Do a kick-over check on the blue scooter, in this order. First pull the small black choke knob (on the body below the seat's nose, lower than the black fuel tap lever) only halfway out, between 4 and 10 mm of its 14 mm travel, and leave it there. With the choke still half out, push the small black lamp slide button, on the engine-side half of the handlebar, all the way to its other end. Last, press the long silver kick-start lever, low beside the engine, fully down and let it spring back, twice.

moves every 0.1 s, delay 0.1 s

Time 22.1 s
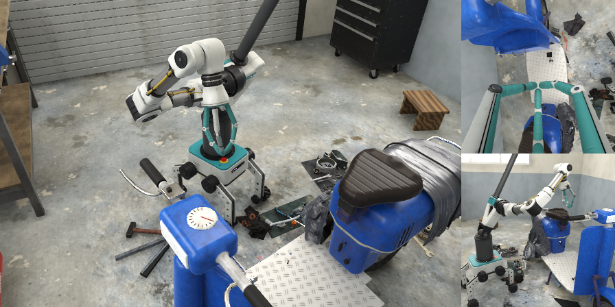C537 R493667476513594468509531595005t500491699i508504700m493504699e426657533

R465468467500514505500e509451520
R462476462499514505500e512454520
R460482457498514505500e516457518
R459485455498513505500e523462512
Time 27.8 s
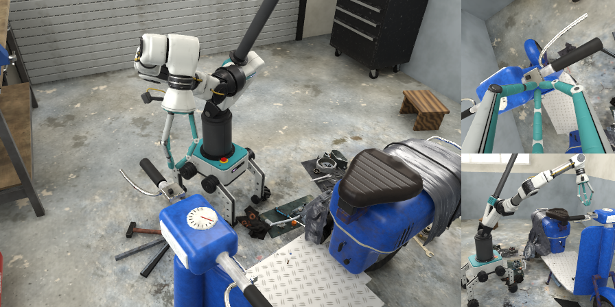C537 R465653447488593466540536584006t500491699i508504700m491504700e437627544

R521485529
R513490519
hold
R502497505
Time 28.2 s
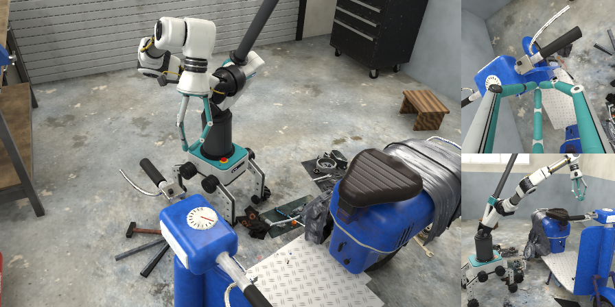C537 R472649456488593466540536584005t500491699i508504700m492504700e437625546

R500498502500500500500
hold
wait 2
R502501506t500497500i502502500m498502500
R505504511500500499500t500496500i504502500m497503500e495502502
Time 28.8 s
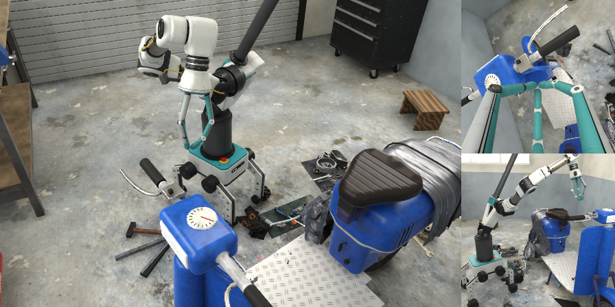C537 R472648457488593466540536584006t500491699i508504700m492504700e437625546

R509510521500499498500e488501508
R514516530501499497500i502501500e483500514
R518524540502499496500e477505514
R522531544502499496500e475507516
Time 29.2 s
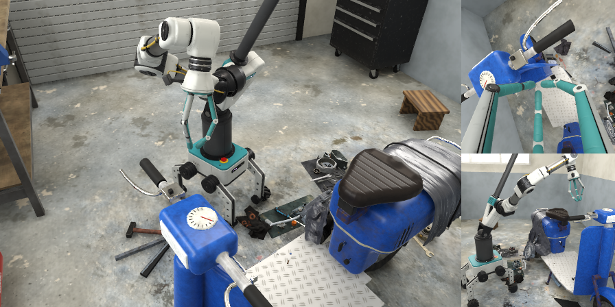C537 R476653463490594466540535585014t500487699i512506700m489507700e431625551

R522539544502498495500e474514511
R522545541503498495500
R521550537503498494500
R520554533503498494500
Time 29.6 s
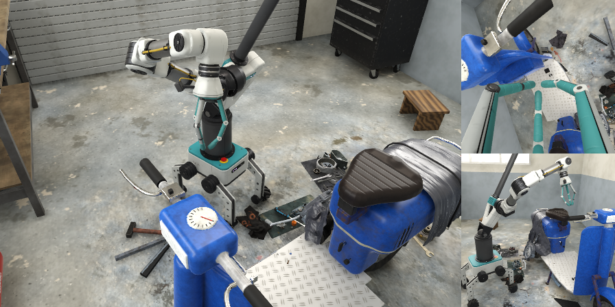C537 R483664476494594468540532586014t500487699i512507700m489507700e424628555

R520556531503498495500
R520557530503498495500
R520558530503498495500
R520558530503498495500
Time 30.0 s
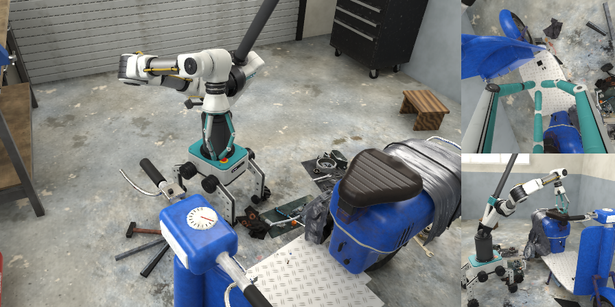C537 R490683487501596471540527587014t500487699i512507700m489507700e416639553

R519557531502498495500
R520557531502498495500
R519557531502498495500
R519557530503498495500
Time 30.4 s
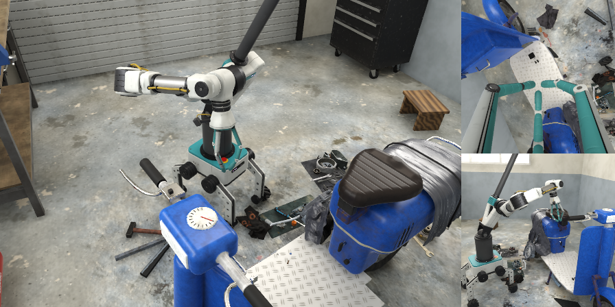C537 R497704497507596473540522589014t500487699i512507700m489507700e411649552

R520557530503499495500
R520557530503499495500
R520557530502498494500e500515492
R519558530502498494500
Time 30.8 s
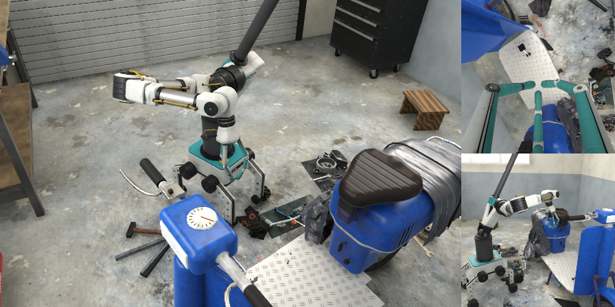C537 R505726508513596476540517590014t500487699i512507700m489507700e410655550

R519557530502498494500
R519557531503498495500
R519557533503498496500
R518556534503498497500
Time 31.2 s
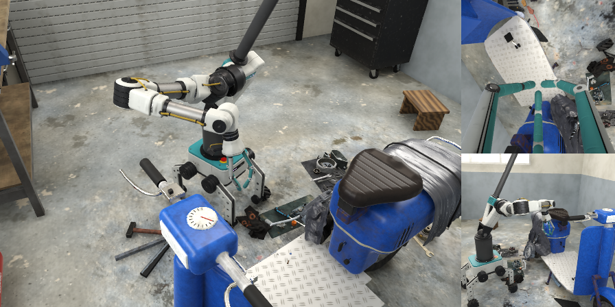C537 R511744517519596478539513591014t500487699i512507700m489507700e410658547

R517555536503498497500
R517554538504499497500
R517554539504499498500
R517553539504499499500
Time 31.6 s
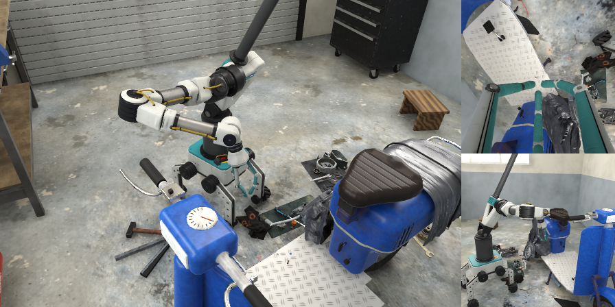C537 R518766530524596483537507593014t500487699i512507700m489507700e417670536

R517554539504498499500
R517553539505498499500
R517553540505498500500
R517554539505499501500
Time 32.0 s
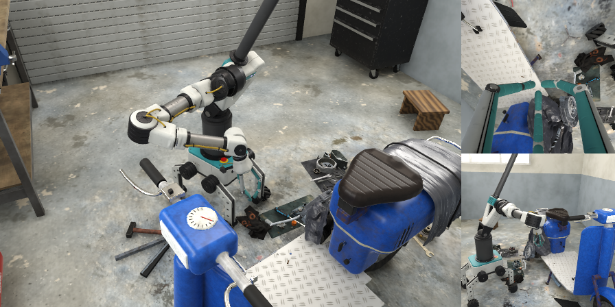C537 R524784543525596489535502593014t500487699i512507700m489507700e426689528

R517554539505499501500
R517554539505499500500e527559495
R517554539505498500500e527556499
R517554539505498500500
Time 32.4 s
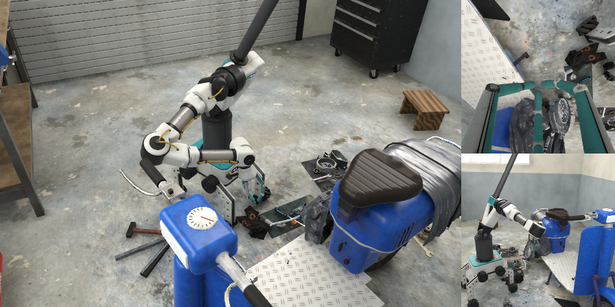C537 R529801555524597495534497594014t500487699i512507700m489507700e433705526

R517554539505498501500
R517554539506499501500
R517554538505499501500
R517554538505499500500e523547516
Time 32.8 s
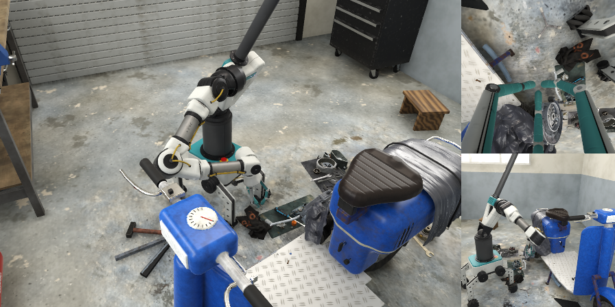C537 R535820568524597501532491594014t500487699i512507700m489507700e442724528

R517553539505498500500e524544518
R516552538505498500500e523540519
R515547535505498500500e521536520
R512541529504499500500e518530518
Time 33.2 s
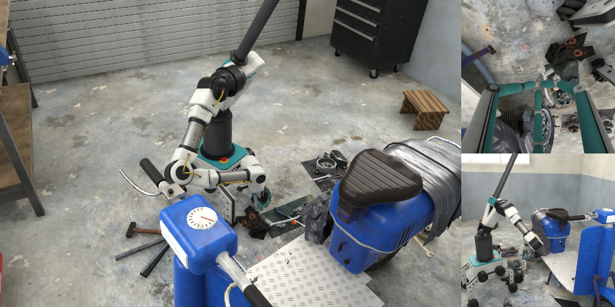C537 R542841583523597509531484594014t500487699i512507700m489507700e452744536

R510530521503499500500
R506520514
R503510508
hold
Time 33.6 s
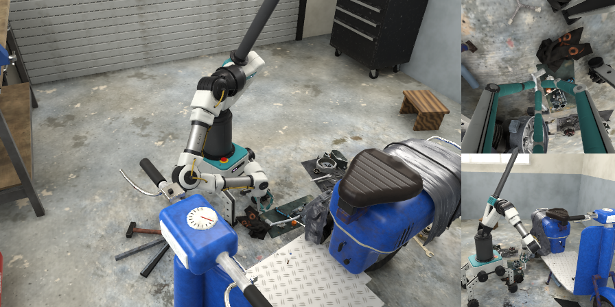C537 R545851590523597512530481594014t500487699i512507700m489507700e456750539

hold
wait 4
R500499499
hold
hold
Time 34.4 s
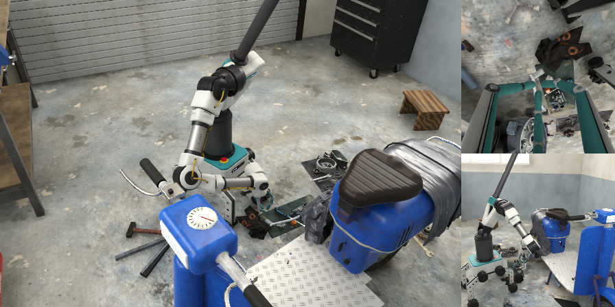C537 R545852591523597512530481594014t500487699i512507700m489507700e456750540

hold
hold
R503509502
R505521503
R509537506
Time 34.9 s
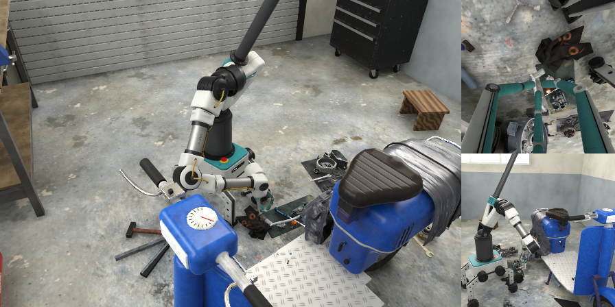C537 R545853591523597512530481594014t500487699i512507700m489507700e456750540

R511546507e518521516
R511547507
R510543506
R507535506500500499500
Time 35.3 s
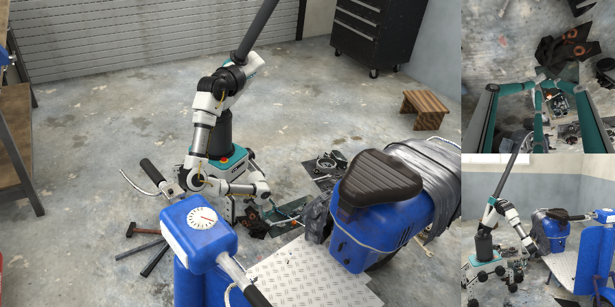C537 R549868593523597512530481594014t500487699i512507700m489507700e461757545

R504529506501500499500
R501525507502500497500
R499525508503500496500
R497529511504500493500e501507509
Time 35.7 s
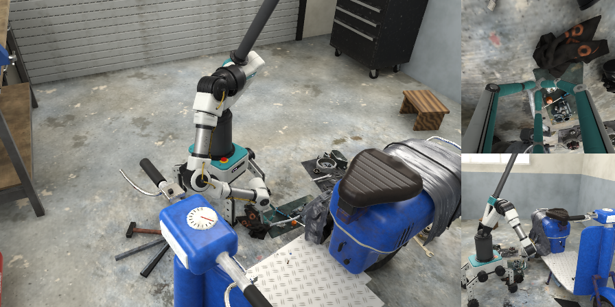C537 R551879595524596514529479593013t500487699i511506699m489507700e465761550

R497534514505500492500
R498537517506500491500
R499536519506500491500i500501501
R501532517505501492500
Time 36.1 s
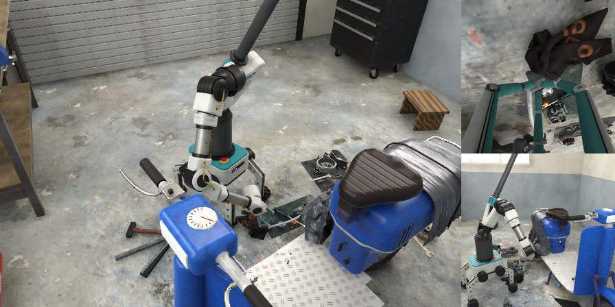C537 R550891601533592521527469591013t500487699i510505698m489507700e466765555

R502526515504501493500i502502502e517509509
R503519511503500494500i503503502
R504513508i504503503
R503508504i505503503
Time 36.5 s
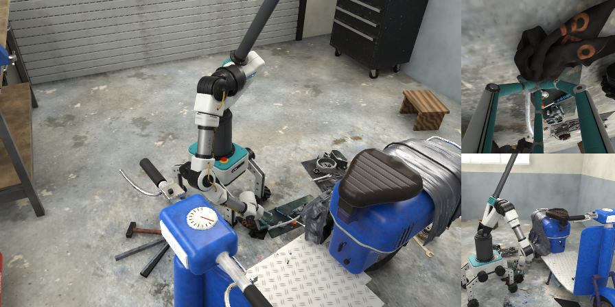C537 R550898605540588525524464590011t500487699i508505697m489507700e470767556

Ri506504505
R503504502500501499500i509504506
Ri511505507
Ri513505508m500499499
